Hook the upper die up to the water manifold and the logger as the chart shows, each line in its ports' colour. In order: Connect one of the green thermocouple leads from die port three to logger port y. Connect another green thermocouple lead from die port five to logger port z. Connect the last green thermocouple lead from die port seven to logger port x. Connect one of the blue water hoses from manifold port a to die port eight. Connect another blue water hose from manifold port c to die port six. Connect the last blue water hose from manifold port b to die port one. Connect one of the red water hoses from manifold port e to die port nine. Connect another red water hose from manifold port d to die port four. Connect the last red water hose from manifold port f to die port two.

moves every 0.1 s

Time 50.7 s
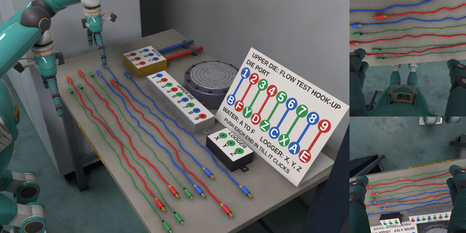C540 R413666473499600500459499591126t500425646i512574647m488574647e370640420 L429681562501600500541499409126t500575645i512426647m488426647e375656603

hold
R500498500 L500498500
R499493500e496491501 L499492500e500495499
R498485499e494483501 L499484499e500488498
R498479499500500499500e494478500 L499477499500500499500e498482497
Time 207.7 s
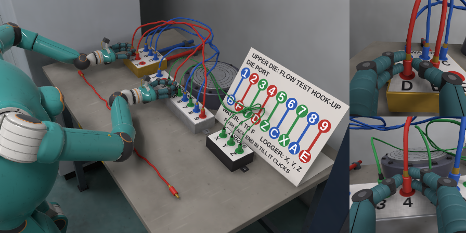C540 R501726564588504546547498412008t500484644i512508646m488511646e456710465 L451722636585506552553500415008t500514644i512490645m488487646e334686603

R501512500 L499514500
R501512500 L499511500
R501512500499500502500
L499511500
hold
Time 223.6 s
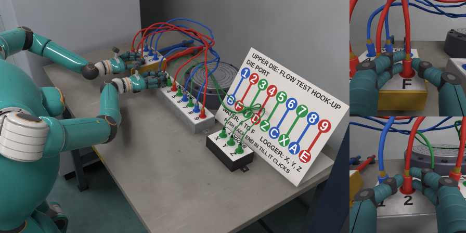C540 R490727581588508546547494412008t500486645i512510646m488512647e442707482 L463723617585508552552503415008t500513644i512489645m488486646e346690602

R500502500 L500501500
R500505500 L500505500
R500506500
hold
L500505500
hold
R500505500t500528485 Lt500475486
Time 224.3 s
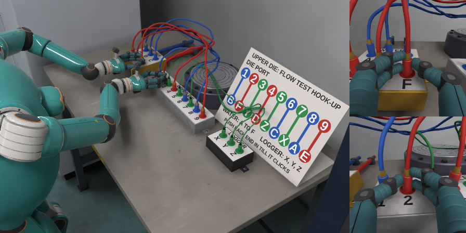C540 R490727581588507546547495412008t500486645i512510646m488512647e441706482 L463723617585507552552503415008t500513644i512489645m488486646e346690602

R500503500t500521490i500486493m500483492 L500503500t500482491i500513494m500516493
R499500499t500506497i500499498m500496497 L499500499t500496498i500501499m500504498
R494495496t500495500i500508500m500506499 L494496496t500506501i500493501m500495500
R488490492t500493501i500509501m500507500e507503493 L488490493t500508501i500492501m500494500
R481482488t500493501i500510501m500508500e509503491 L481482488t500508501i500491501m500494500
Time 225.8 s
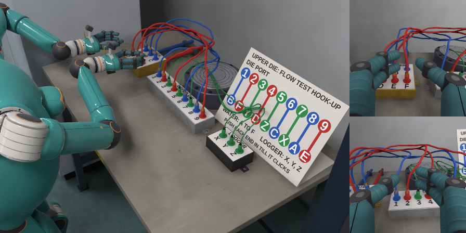C540 R468695569588508546547494412024t500479646i512520647m488520647e445709477 L442692604585508552552503415024t500521646i512480647m488480647e328666605

hold
hold
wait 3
R500501501
hold
hold
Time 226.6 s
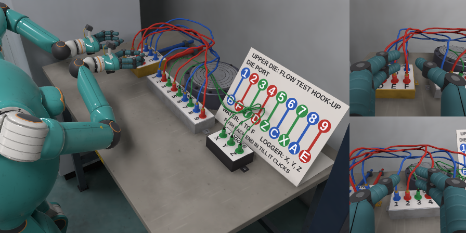C540 R468695569588508546547494412024t500479646i512520647m488520647e445709477 L442691603585508552552503415024t500521646i512480647m488480647e328666605

hold
hold
hold
hold
hold
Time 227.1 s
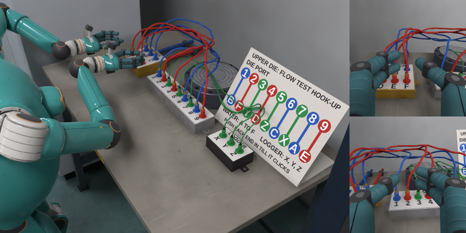C540 R468695569588508546547494412024t500479646i512520647m488520647e445709477 L442691603585508552552503415024t500521646i512480647m488480647e328666605

done
